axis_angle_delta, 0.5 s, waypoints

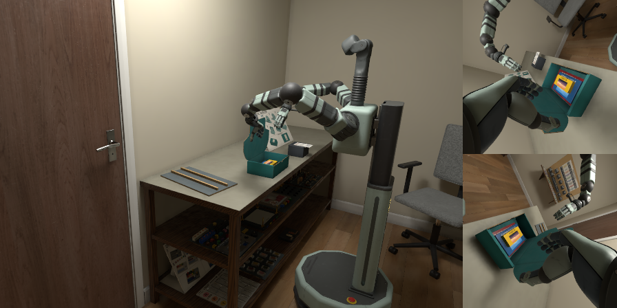R 510 -182 1014, 21 14 -97, -10 99 12, 62, tips 12 2 105, 17 77 106, 4 76 105, -10 77 102. L 511 162 1010, 22 -15 -96, 21 97 -11, 61, tips 13 -2 105, 18 -76 105, 3 -77 105, -11 -77 102. Base. Camera -178 1650 1413, 47 -83 -29, -87 -50 2

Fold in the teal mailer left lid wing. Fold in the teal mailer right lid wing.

right position: 1.0 0.9 0.2; rotation: -0.07 -0.39 0.92 20.9; gripper: 6.2; thumb: 0.0 0.0 0.0; index: 0.0 0.0 0.0; middle: 0.0 0.0 0.0; ring: 0.0 0.0 0.0
left position: 1.1 -0.9 0.2; rotation: 0.06 -0.37 -0.93 21.7; gripper: 6.1; thumb: 0.0 0.0 0.0; index: 0.0 0.0 0.0; middle: 0.0 0.1 0.0; ring: 0.0 -0.1 0.0
base: 0.0 0.0 0.0
